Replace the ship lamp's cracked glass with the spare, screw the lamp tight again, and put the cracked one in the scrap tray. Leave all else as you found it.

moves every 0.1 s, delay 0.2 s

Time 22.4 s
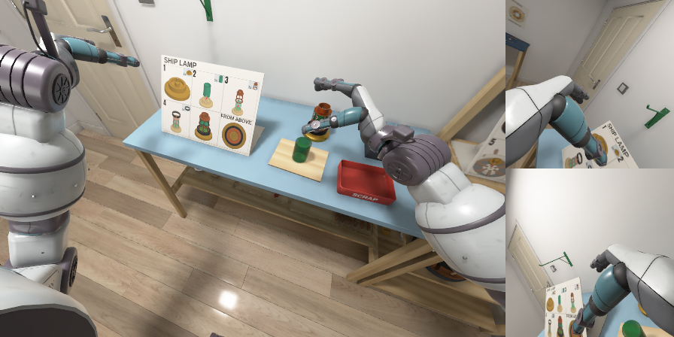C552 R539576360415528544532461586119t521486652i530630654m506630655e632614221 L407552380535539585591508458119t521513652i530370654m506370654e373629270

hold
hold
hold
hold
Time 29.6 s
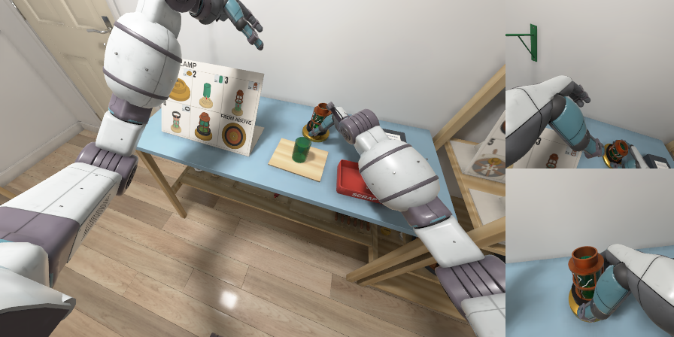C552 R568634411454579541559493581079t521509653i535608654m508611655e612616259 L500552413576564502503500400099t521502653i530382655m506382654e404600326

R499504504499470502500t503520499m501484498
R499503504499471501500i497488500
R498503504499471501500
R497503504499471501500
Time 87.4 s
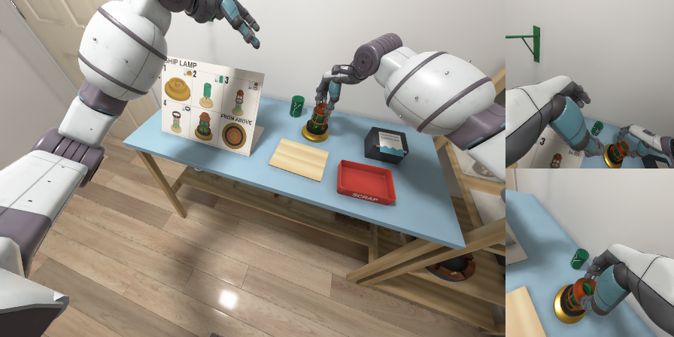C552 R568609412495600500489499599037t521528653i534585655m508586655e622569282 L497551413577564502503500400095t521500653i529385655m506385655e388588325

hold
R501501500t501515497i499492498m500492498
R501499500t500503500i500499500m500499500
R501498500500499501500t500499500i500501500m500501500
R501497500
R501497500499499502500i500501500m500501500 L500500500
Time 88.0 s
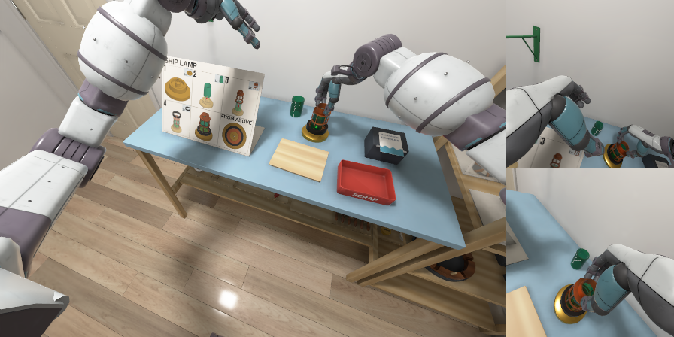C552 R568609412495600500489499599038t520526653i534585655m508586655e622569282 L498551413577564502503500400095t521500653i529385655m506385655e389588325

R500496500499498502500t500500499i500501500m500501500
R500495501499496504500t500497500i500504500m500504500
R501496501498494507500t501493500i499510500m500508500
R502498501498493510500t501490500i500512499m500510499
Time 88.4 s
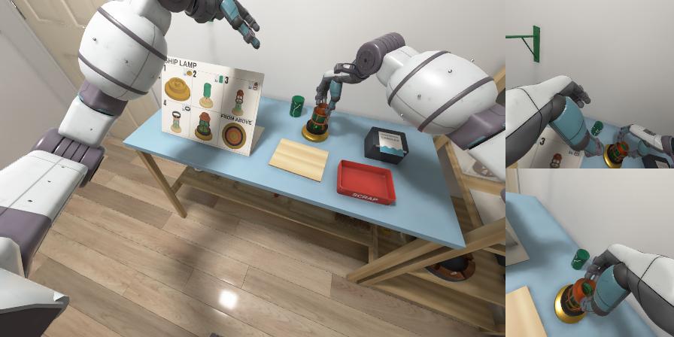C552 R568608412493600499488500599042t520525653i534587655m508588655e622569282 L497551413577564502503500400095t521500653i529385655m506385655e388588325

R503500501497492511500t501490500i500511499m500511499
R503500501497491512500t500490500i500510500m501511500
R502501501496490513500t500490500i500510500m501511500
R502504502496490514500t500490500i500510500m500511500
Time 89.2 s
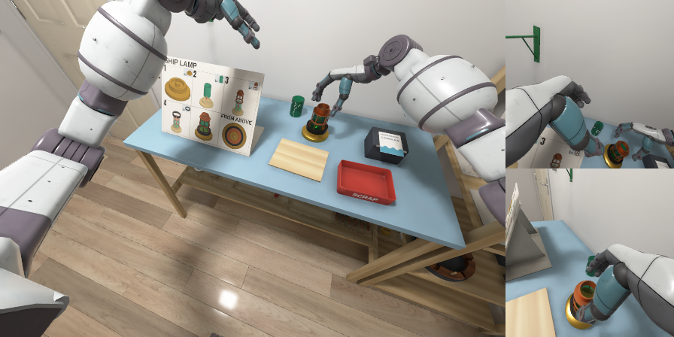C552 R569608412465593486464500593089t521503653i534612654m509613654e617574285 L497551413577564502503500400095t521500653i529385655m506385655e389588325

R506525503497492512500
R504526502497492510500
R501527501498493507500
R498527499498495505500
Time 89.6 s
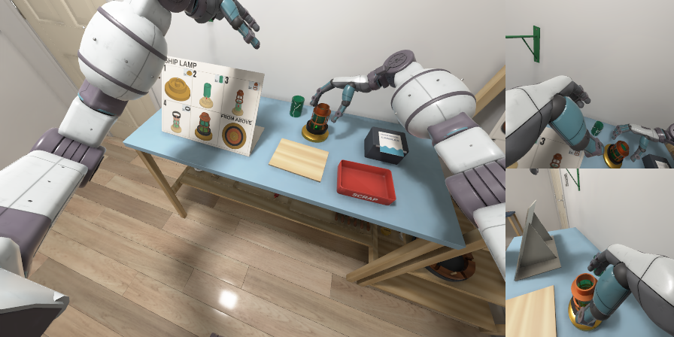C552 R570616413451584477452496588096t521500653i534616654m509616654e606577292 L497551413577564502503500400095t521500653i529385655m506385655e388588325

R496526497499497503500
R495523496499499501500
R495519497
R496513498
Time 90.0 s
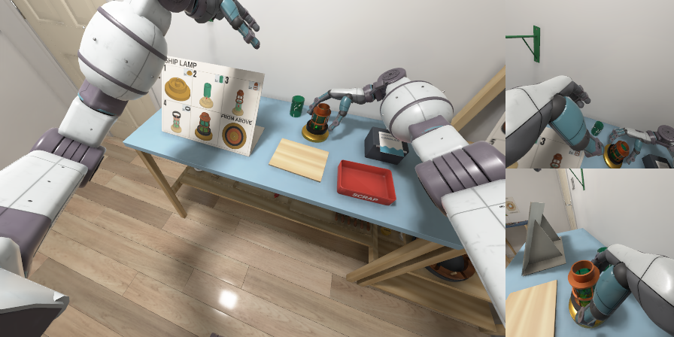C552 R570627412446579471446493584096t521500653i534616654m509616654e595577299 L497551413577564502503500400095t521500653i529385655m506385655e389588325

R497509498
hold
hold
hold
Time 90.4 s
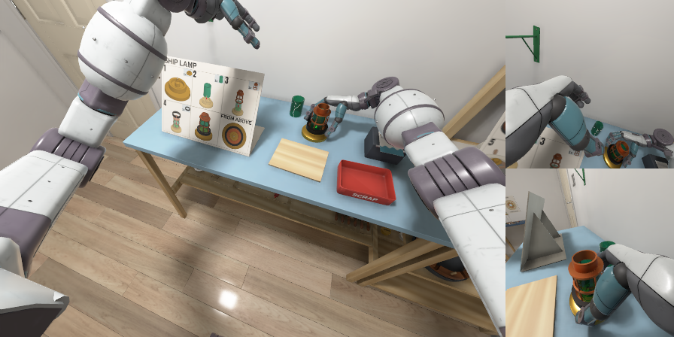C552 R568633411446579471446494584096t521500653i534616654m509616654e594580298 L497551413577564502503500400095t521500653i529385655m506385655e388588325

hold
Rt500503500i500497500m500498500
R501501500500501500500t500506500i500494500m500495500
Rt500506500i500494500m500491500
Rt500506500i500494500m500495500
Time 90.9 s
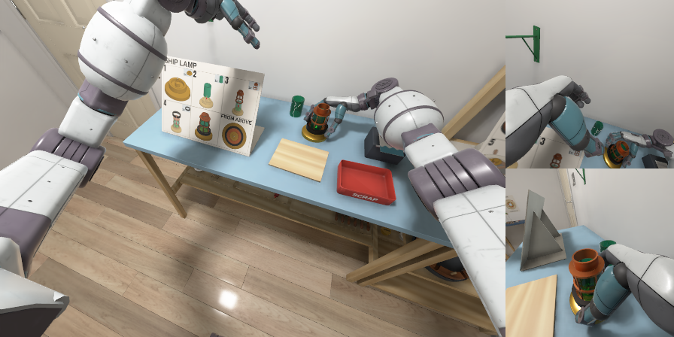C552 R568633411446579471446494584093t521501653i534614654m509615654e594580298 L497551413577564502503500400095t521500653i529385655m506385655e388588325

R501499501500502500500t500506500i500499500m500501500e506499497
R501500500500504500500t500501500i500499500m500499500e514505490
R502501499500511500500t501514500i499492500m500493499
R501503497500517500500t502528498i499484500m500485498
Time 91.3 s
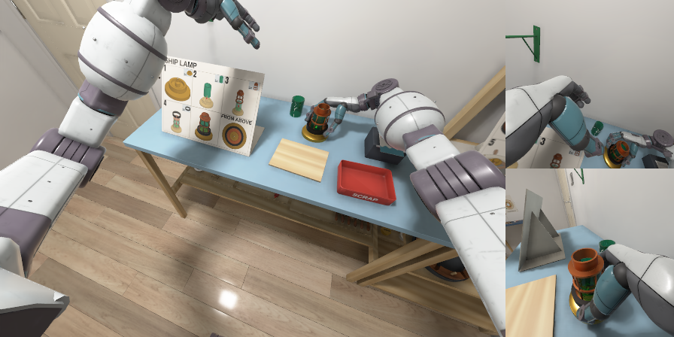C552 R568634411445579472448494585084t521506653i534610654m509612654e596581297 L497551413577564502503500400095t521500653i529385655m506385655e389589324

R502502496500525500500t502539496i498480500m499482498
R501503495500530500500t501535496i498482499m499484498
R500503494500532501500t501531497i498484500m499486499
R500503494500530501500t501528498i498485500m500487499
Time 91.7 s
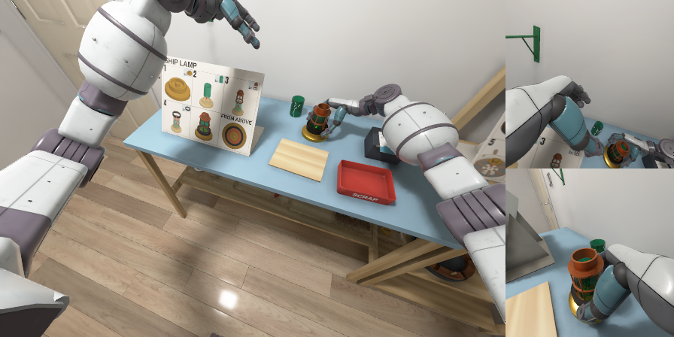C552 R568634411440579487471495596080t522508653i534609655m509609654e609590284 L497551413577564502503500400095t521500653i529385655m506385655e388589325

R499504495500528501500t501526498i498485500e524509467
R499504495500527500500t501525499i498485500m500487499e515512474
R498504495500526500500t501524499e508515479
R498504495499526500500t501524498e501518483
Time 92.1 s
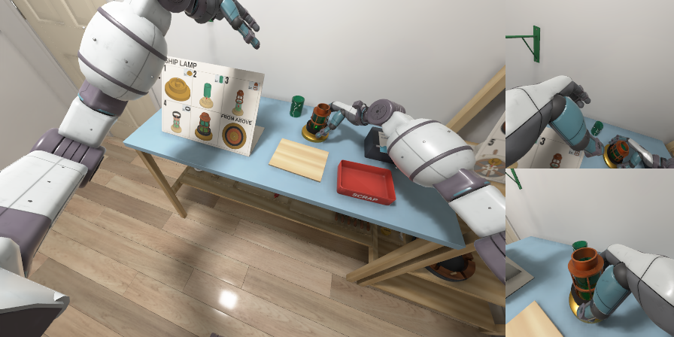C552 R568634411440579512512494599080t522509653i534610655m510610654e623595267 L497551413577564502503500400095t521500653i529385655m506385655e388589325

R497503496499527500500t500527497i498483499m499485498
R497504496499529500500t501530497i498481500m499483498
R497504496500532500500
R497503496499535499500t501529497
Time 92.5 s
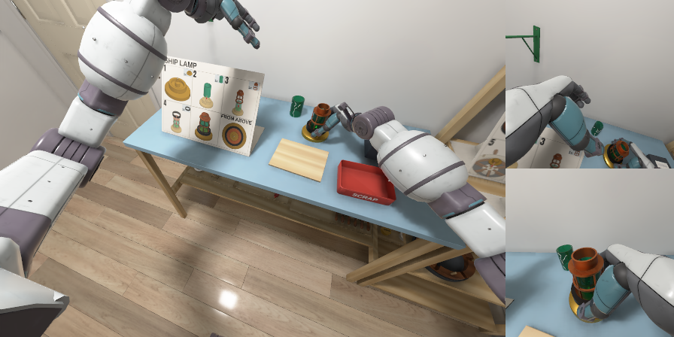C552 R568634410448579533547494588080t522510654i535610655m509611655e624602260 L497551413577564502503500400095t521500653i529385655m506385655e388588325

R496503497499540499500e457532512
R496503498499544500500e449526522
R495503498499545500500t500531497i498482499e442520529
R495503499499543499500e439512534
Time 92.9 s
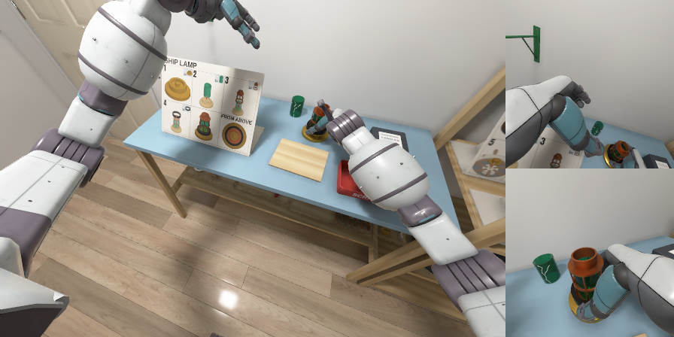C552 R567634410470578555583494555080t522509654i535610655m509610655e611615261 L497551413577564502503500400095t521500653i529385655m506385655e388588325

R496503499499537499500e448502534
R497503499498530500500t500531496m499485498e461494531
R499502499498518500500
R500502499
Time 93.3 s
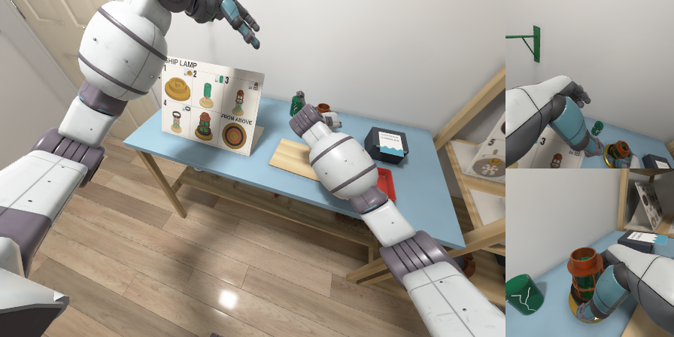C552 R567634410502578563600494504080t522508654i535609655m509609655e590620272 L498551413577564502503500400095t521500653i529385655m506385655e389588325

R501502499499502500500
Rt500529497i497485499m500487498
Rt500527498i497486500
Rt500515499i499492500m500493499
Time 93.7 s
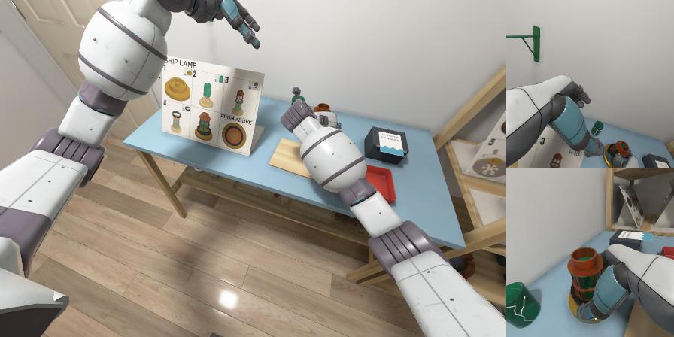C552 R567634410509578562600494494080t522508653i535609655m509609655e584619278 L497551413577564502503500400095t521500653i529385655m506385655e388588325

R501501499t500502500i500499500m500499500
R501500499t500499500i501500500m500501500
R501499499i500501500
R501499499500496500500i500501500m500501500
R501499499500489500500t499500500i500501500m500501500
R503499499500480500500t499497500i500504500m500505500e532500481
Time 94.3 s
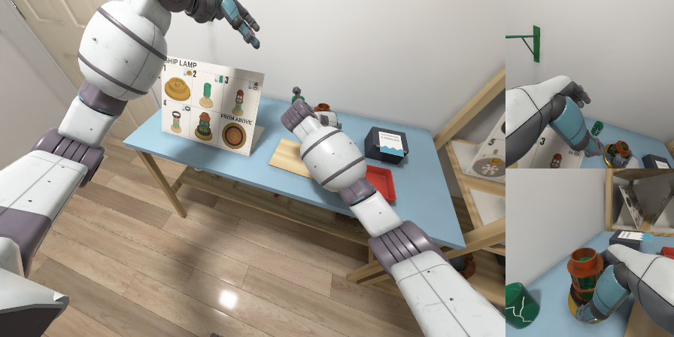C552 R567633410509579561600494494085t523505653i535610655m510610654e584619278 L497551413577564502503500400095t521500653i529385655m506385655e388588325

R505499500500469501500t499493500i499507500m500506500
R506500501500460501500t499494500e558491466
R506501501500454501500t500498500i499502500m499501500e562483465
R505499501501453501500i499499500e559474471
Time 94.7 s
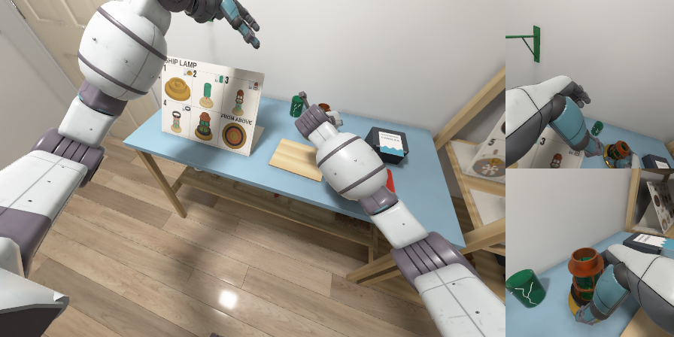C552 R567633410489579560596494526095t522500653i535616655m510616654e595619271 L497551413577564502503500400095t521500653i529385655m506385655e389588325

R505499501501457501500t500501500e549470481
R504498502501461502500e540466491
R503499503500466502500
R504498504500470502500
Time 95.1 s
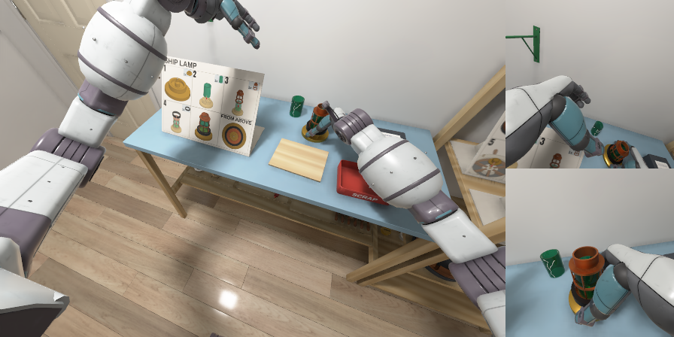C552 R567634410458580543565493576096t521500653i534616655m509616655e617610260 L497551413577564502503500400095t521500653i529385655m506385655e388588325

R503498503500473501500
R504498503501474501500
R502499504501474501500
R502499505500475501500
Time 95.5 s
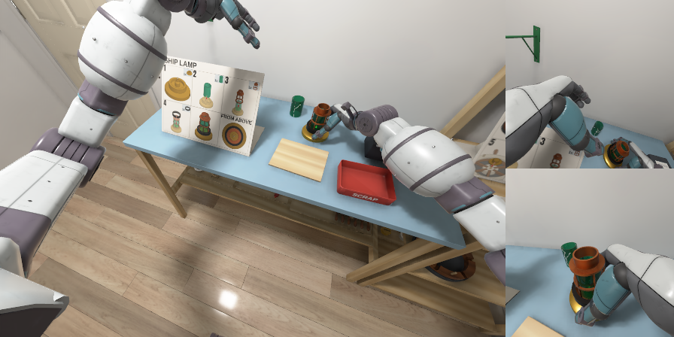C552 R568634410443580522529494596096t521500653i534616655m509616655e626597262 L497551413577564502503500400095t521500653i529385655m506385655e388588325

R501498505500475501500
R501499504500474501500
R500500505500473501500
R499499505501472500500
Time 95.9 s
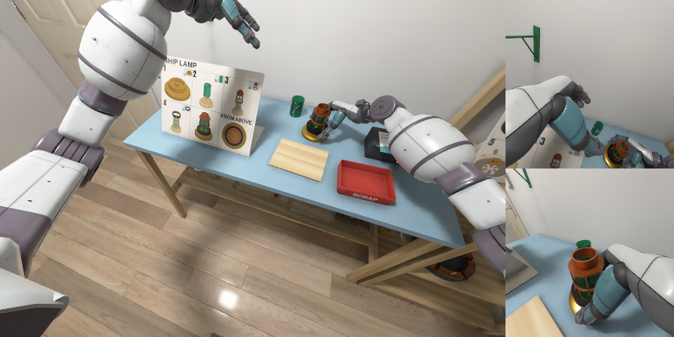C552 R568634411439579501494494600096t521500653i533616655m509616655e622593270 L497551413577564502503500400095t521500653i529385655m506385655e388588325

R499500505501472500500
R499500504500475499500
R499500503499481499500
R499499501499490499500
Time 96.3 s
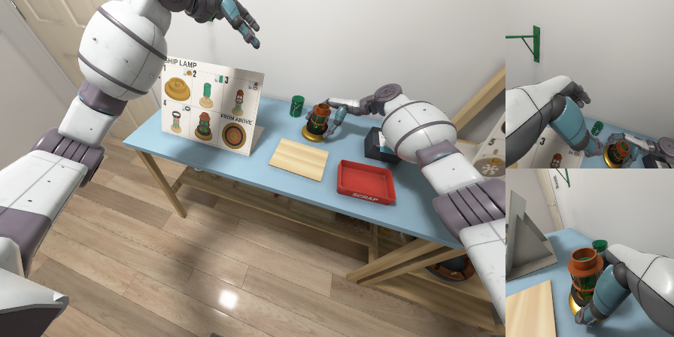C552 R568634411441578479457493590096t521500653i533616655m509616655e607588286 L497551413577564502503500400095t521500653i529385655m506385655e388588325

R500500500500496499500
hold
hold
hold
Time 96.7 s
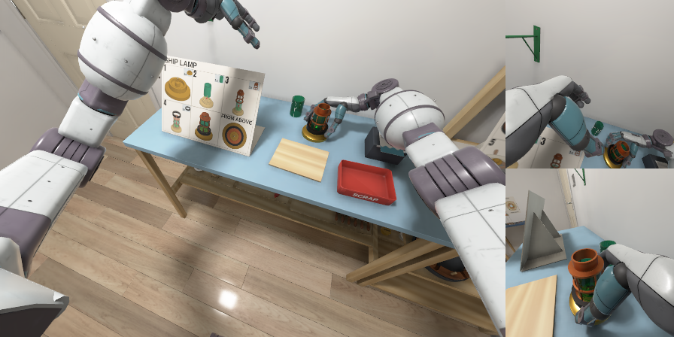C552 R568634411445578471446493584096t521500653i533616655m509616655e595579298 L497551413577564502503500400095t521500653i529385655m506385655e389588325

hold
hold
hold
hold
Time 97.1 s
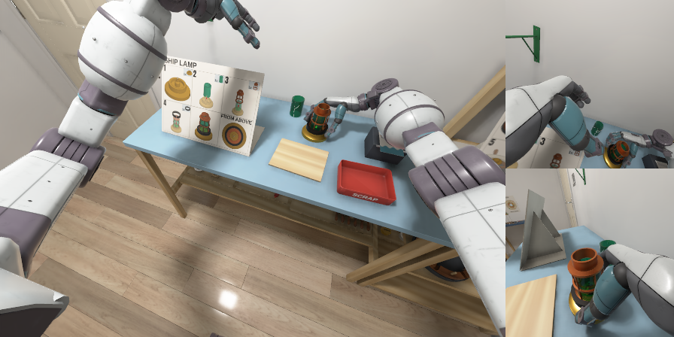C552 R568634411446579471446493584096t521500653i533616655m509616655e595579298 L497551413577564502503500400095t521500653i529385655m506385655e389588325

Rt500503500i500498500m500498500
R500500501500501500500t500506500i500494500m500494500
Rt500509500i500491500m500491500
Rt500505500i500495500m500495500
R500501499500502500500t500499500i500499500m501500500
R500501499500504500500t500514500i500494500m500494499
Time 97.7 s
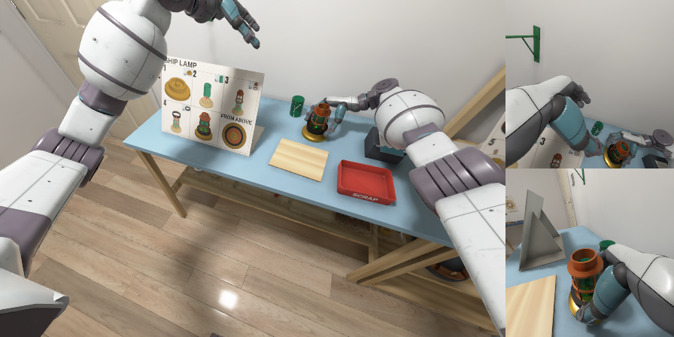C552 R568634411445579471446494584085t522505653i533610655m509611655e595579298 L497551413577564502503500400095t521500653i529385655m506385655e388588325

R501502498499511500500t501530498i499487500m500487498e530518475
R501502498499517500500t503540495i499480499m499481497
R501503496500525500500t503539496i499483500m499483498
R501503495500530500500t503537496i498481499m499482498
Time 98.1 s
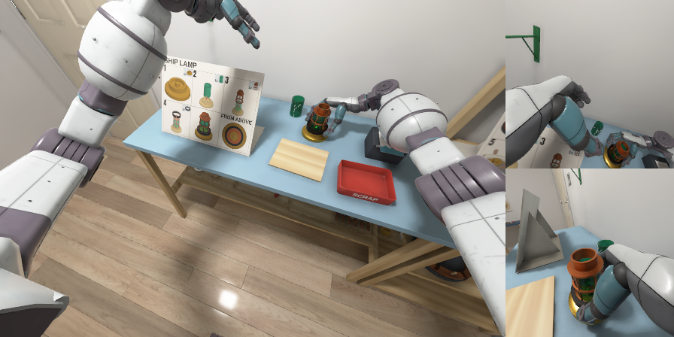C552 R568634411445579473449494586083t521506653i534609654m509609654e600583293 L497551413577564502503500400095t521500653i529385655m506385655e389588325

R500503494500532500500t502534497i498484499m499484498
R499504495500529500500t502531497
R498504495500526500500t503529497i498484499m500485498
R498504495499525501500t502528498i498485500e515509476
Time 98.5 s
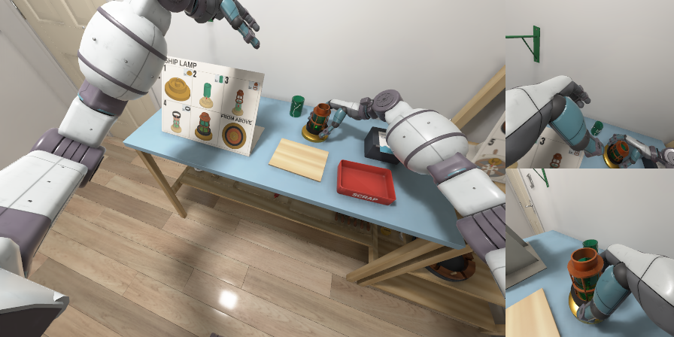C552 R568634412439579494483494598081t521508653i534608655m509609654e618592274 L497551413577564502503500400095t521500653i529385655m506385655e388588325

R498504495499525501500t502527498m500486498e508513480
R497504496499525500500t502526498
R497504496499525499500t502525499
R497504496499526500500
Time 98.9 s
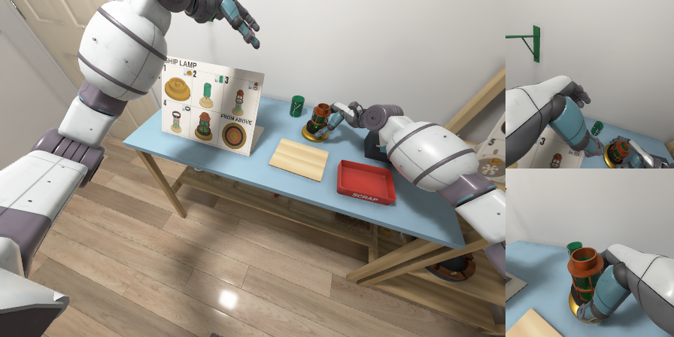C552 R568634411441578519524494597081t521508653i534609654m509610654e626595263 L497551413577564502503500400095t521500653i529385655m506385655e388588325

R496504496499530500500t503526498m499484498
R495504497499534499500t503528497i498482499m499483498
R495503497499538499500t503531497i498481499m499481498e461534509
R495503497499542500500t502531497e453529519
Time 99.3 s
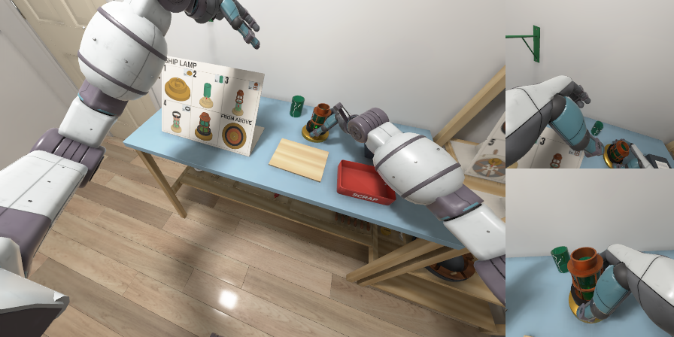C552 R568634410452578539557494582081t522509654i534610655m509610654e622604259 L497551413577564502503500400095t521500653i529385655m506385655e388588325

R495503498499544500500t502530497m499482498e445523527
R494503499499544500500m499483498e439517534
R495503499498540500500e441509536
R495503500498533500500t502529497i498484499m500484498e452500533
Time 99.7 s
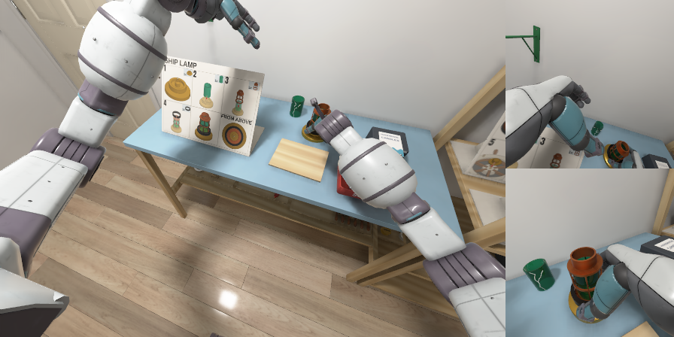C552 R567634410479578559591494540081t522508654i534609654m509609654e605616265 L497551413577564502503500400095t521500653i529385655m506385655e388588325

R497502500498523500500m500485498e470493526
R498502500499512500500t501528498i498484500
Rt501527498i498485500
Rt501527498m499486499
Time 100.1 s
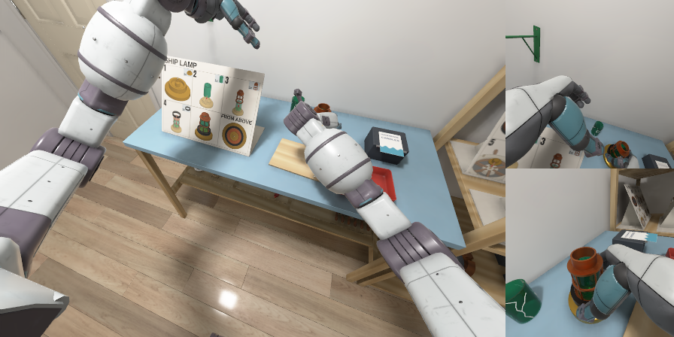C552 R567634410507578562600494496081t522508653i534609654m509609654e588617277 L497551413577564502503500400095t521500653i529385655m506385655e389588325

hold
Rt501520499i498489500m500490499
R500501500t500507500i499496500m500496500
R500501500499499501500t500499500i500501500m501500500
R500500500m500501500
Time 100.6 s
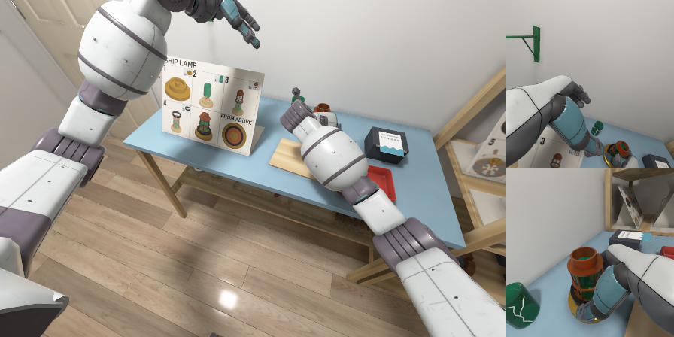C552 R567634410510578562600493493081t523507653i534609654m509609654e586616278 L497551413577564502503500400095t521500653i529385655m506385655e389588325

R500499500500498501500i500501500
R501499500500493500500t499500500i500501500m500501500
R502499500500484500500t500498500i500503500m500503500e525499486
R504499500500473500500t500494500i500506500m500506500
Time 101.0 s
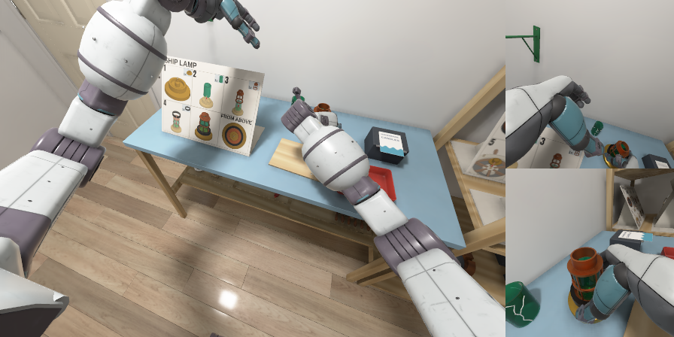C552 R567634410508579561600494495085t523505653i534611654m509611654e587616278 L497551413577564502503500400095t521500653i529385655m506385655e388588325

R505500500500463501500t499495500m500506500e554493467
R506501500500456501500i499502500m500503500e561485464
R506500501500453501500m500499500e560476468
R505499502500455501500m500499500e551471476
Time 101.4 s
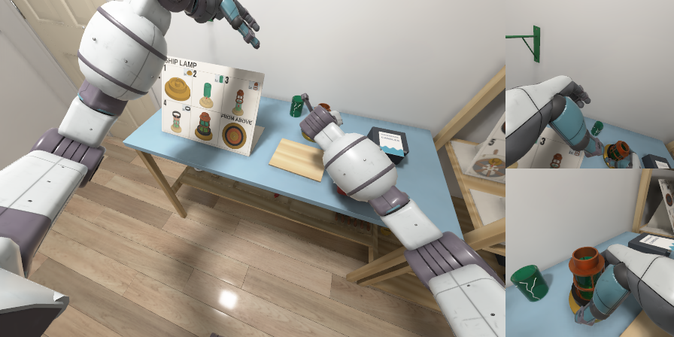C552 R567634410484579559594493534096t522500653i534617654m509617654e601616270 L497551413577564502503500400095t521500653i529385655m506385655e389588325

R505499502501460502500e542467486
R504499502501464502500
R505499503501469502500
R504498503500473502500
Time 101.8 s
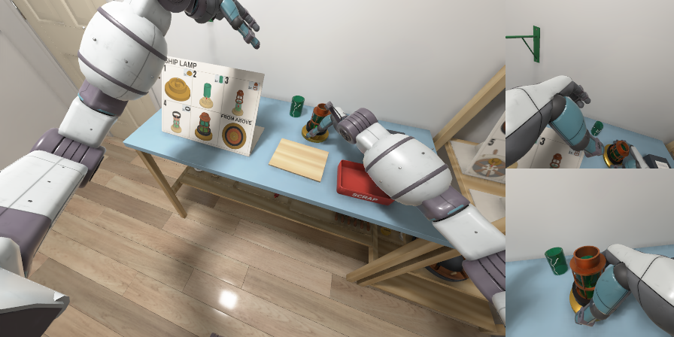C552 R567634410454579540559494581096t521499653i534616654m509616654e621605261 L497551413577564502503500400095t521500653i529385655m506385655e388588325

R503499503500476501500
R503499504500476501500
R503499504500476501500
R502499504500476501500
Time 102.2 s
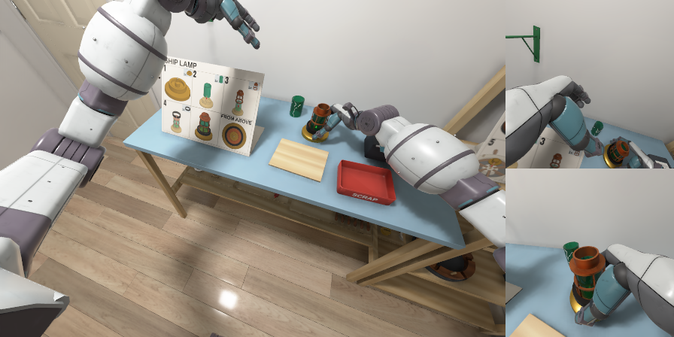C552 R567634410442579520525494597096t521499653i534616654m509616654e627593263 L497551413577564502503500400095t521500653i529385655m506385655e388588325

R501499504501476500500
R501499505501475500500
R501499505500473500500e461499538
R500500505500472500500
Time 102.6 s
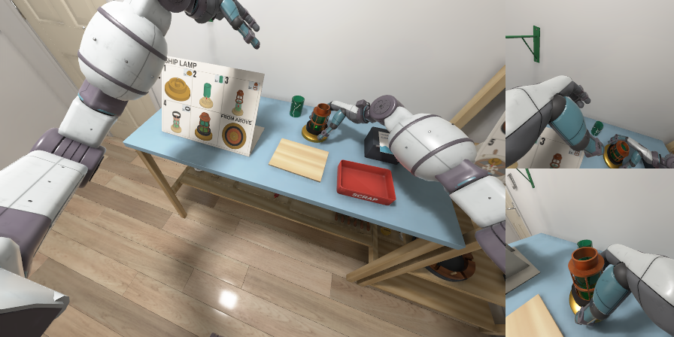C552 R568634411439579500492494599096t521499653i534616654m509616654e622591271 L497551413577564502503500400095t521500653i529385655m506385655e388588325

R498501504500473500500
R499500504500477500500
R499499502500482499500
hold
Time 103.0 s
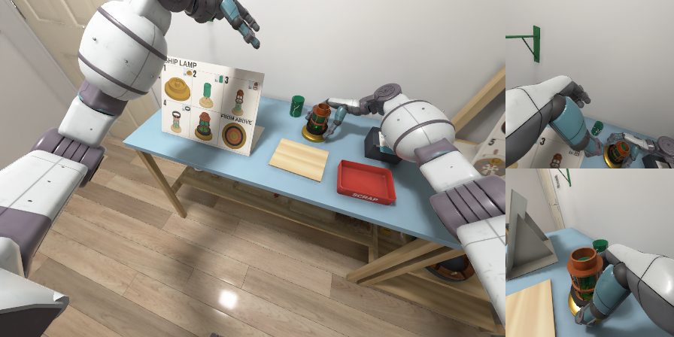C552 R568634411442578478456493590096t521499653i534616654m509616654e606588287 L497551413577564502503500400095t521500653i529385655m506385655e388588325

R500500500
R502501500499500499500
R501500500
Rt500501500i500498500m500499500
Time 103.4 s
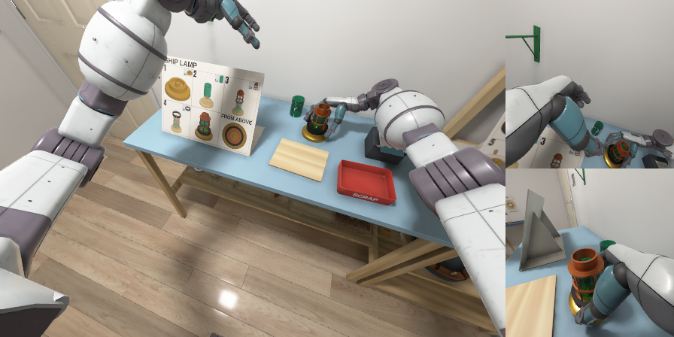C552 R568634411445579471446493584096t521499653i534616654m509616654e595580298 L497551413577564502503500400095t521500653i529385655m506385655e389588325

Rt500504500i500495500m500495500
R501500500t500508500i500492500m500492500
Rt500510500m500495500
R501501500500501500500t500504500i500494500m500495500
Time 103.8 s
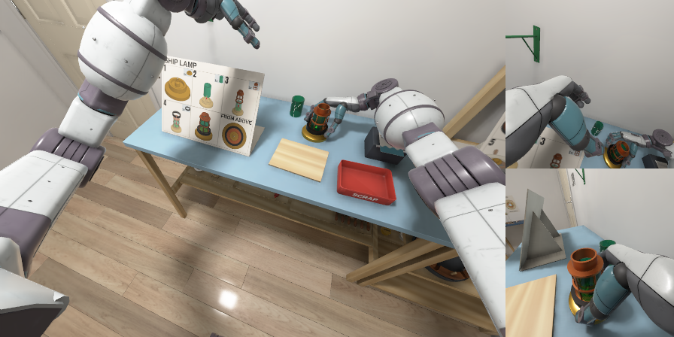C552 R568634411446579471446494584090t522502653i533613654m509613654e595579298 L497551413577564502503500400095t521500653i529385655m506385655e389588325

R501501500500502500500t500503500i500497500m500498500
R501500500500503500500t500518500i499490500m500491499
R502501499500509500500t501533498i499484500m499484498
R501502498500516500500t502538496i498481499m499482497
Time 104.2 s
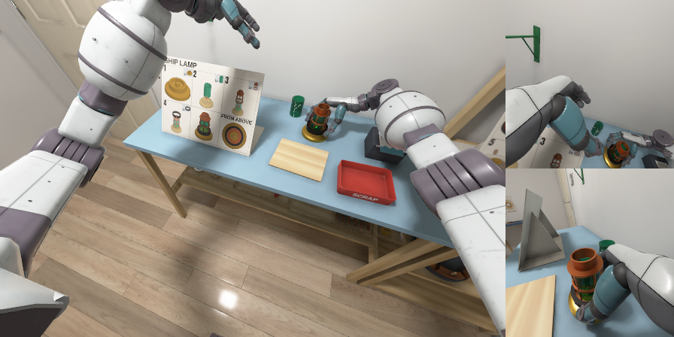C552 R568634411445579472447494585083t522506653i534609654m509610655e596580297 L497551413577564502503500400095t521500653i529385655m506385655e389588325

R502503496500522500500i498481499m499482497e546529454
R502504496500528500500t501536496i498482499m499483497
R501504495499531500500t501533496i498483499
R500504495500531500500t501532497i498484499m500485498
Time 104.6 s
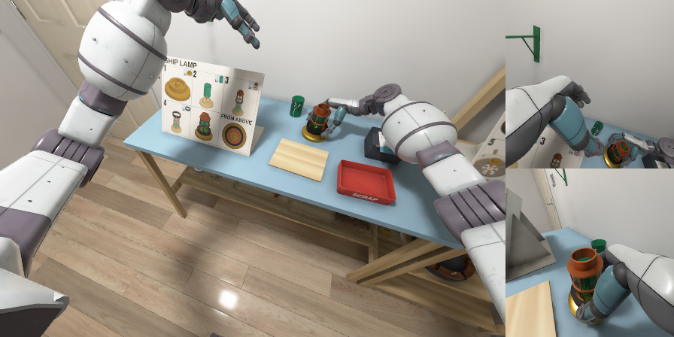C552 R568634412441579485468494595080t522507654i534607654m509608654e608589286 L497551413577564502503500400095t521500653i529385655m506385655e388589325

R500504495500528501500t501530497
R499504495499526501500t501529497i498485499m500486498e517511472
R499504495499526500500t501527498i498485500e509514478
R498504495499526500500t501526498i498486500m499486498
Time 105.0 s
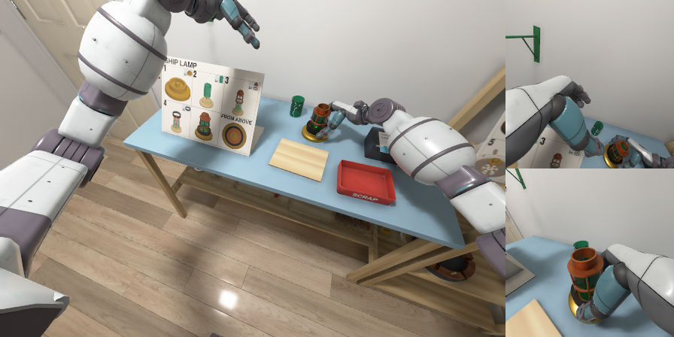C552 R569634411439579510508493599080t522508653i534608654m509609654e623593268 L497551413577564502503500400095t521500653i529385655m506385655e389589325

R498504496500526500500t501524499m499487499
R497504496499526500500
R497504496499530499500
R496504497499534499500t501524498m500485498
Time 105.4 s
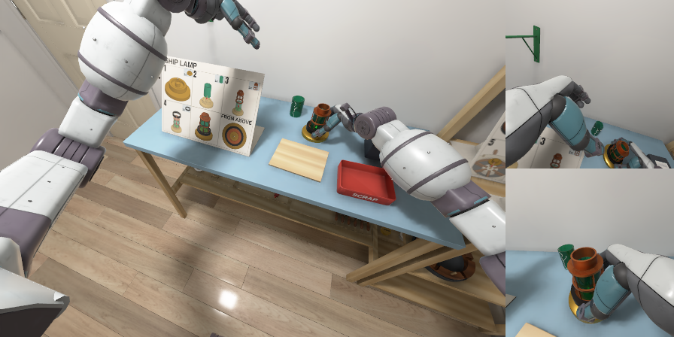C552 R568634411446578531543493590080t522508653i534609654m509609654e625600261 L497551413577564502503500400095t521500653i529385655m506385655e389589325

R496504497499538500500t501526498i498483500m500484498e463533508
R496504498499541500500t501527498e454529518
R495504498499544500500e446524526
R495503499499545500500i498484499m499485498e439517533
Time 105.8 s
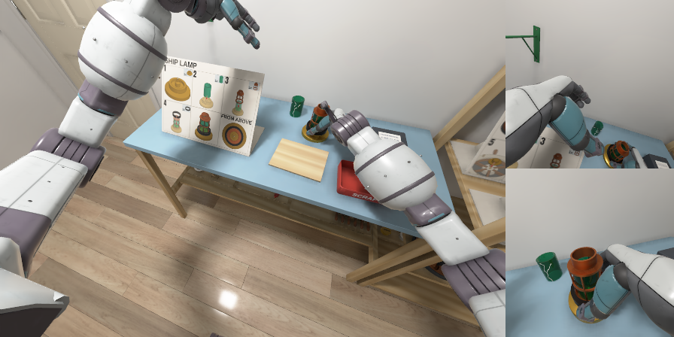C552 R568634410462578550575494566080t522508654i534609655m510609654e615612260 L497551413577564502503500400095t521500653i529385655m506385655e389588325

R495503500498541500500t501529497e441508536
R496503500498534499500e451500533
R497503500498524499500e468493526
R499503500499513500500
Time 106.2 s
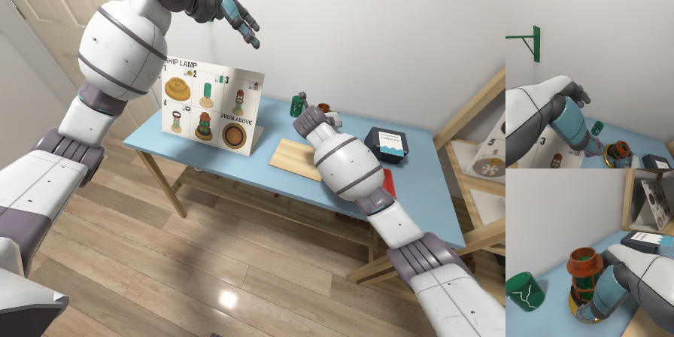C552 R567634410499578563599494509080t522507653i535607655m510608654e594620271 L497551413577564502503500400095t521500653i529385655m506385655e389588325

Rt501527498i498486499m499486498
Rt502526498m500487498
Rt501525499i498488500m500488499
Rt501520499i498490500m500491499
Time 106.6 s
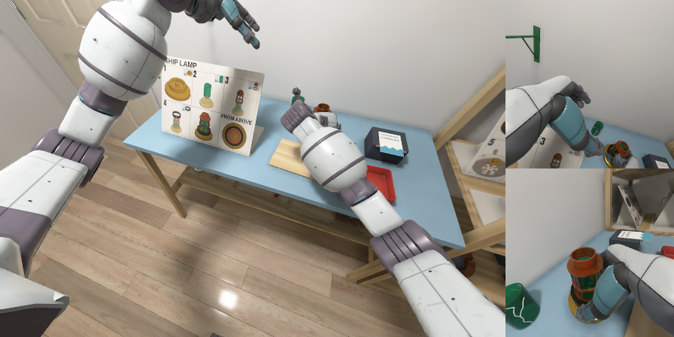C552 R567634410509578562600494493080t522507653i535607654m509608654e585618278 L497551413577564502503500400095t521500653i529385655m506385655e389588325

R501502500499500500500t500508500i499496500m500496500
R501501500499499500500t499500500i500499500m499500500
Rt500499500i500501500m500501500
R500500500499499501500m500501500
R501499500500493501500i500501500m500501500
R502499500500485500500t499499500i500503500m500503500
